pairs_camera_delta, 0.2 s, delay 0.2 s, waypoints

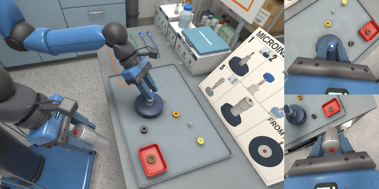R -135 105 415, 48 53 70, 3 79 -62, 46. L 31 -8 600, 50 74 45, -50 67 -55, 27. Camera 564, 4 -62 -79

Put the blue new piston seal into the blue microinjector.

R: position x=+0 y=+0 z=+0 grip=-10 | L: position x=+0 y=+1 z=+1 rotation rx=+0.1 ry=-0.1 rz=+0.1 grip=+13
